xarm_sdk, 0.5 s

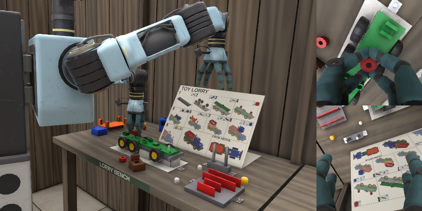R 562 -94 306, 0 0 -100, 0 100 0, 112, tips 19 -66 131, 19 66 131, -19 66 131, -19 -66 131. L 351 123 92, -1 0 -100, 66 75 -1, 0, tips 19 5 131, 19 -6 131, -19 -7 131, -19 5 131. Base. Camera -83 -817 389, 49 85 -18, 87 -49 4
right.set_servo_cartesian([561.7, -94.2, 306.0, -179.9, -0.1, 180.0])
right.set_gripper_position(850)
right.move_thumb(18.6, -65.8, 131.2)
right.move_index(18.6, 65.7, 131.2)
right.move_middle(-18.6, 65.7, 131.2)
right.move_ring(-18.6, -65.7, 131.2)
left.set_servo_cartesian([351.2, 123.4, 91.8, -179.5, -0.3, 138.7])
left.set_gripper_position(0)
left.move_thumb(19.0, 5.4, 130.8)
left.move_index(18.6, -6.0, 131.2)
left.move_middle(-18.6, -6.8, 131.0)
left.move_ring(-18.6, 4.7, 131.4)
base.move(0.0, 0.0, 0.0)

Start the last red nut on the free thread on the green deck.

right.set_servo_cartesian([561.5, -94.2, 306.1, -179.9, -0.1, 180.0])
left.set_servo_cartesian([350.8, 123.4, 83.9, -179.5, -0.2, 138.7])
left.move_thumb(18.9, -2.5, 127.3)
left.move_index(18.6, 7.4, 124.7)
left.move_middle(-18.6, 6.2, 124.2)
left.move_ring(-18.6, -8.7, 124.7)
base.move(0.1, -0.1, 0.0)
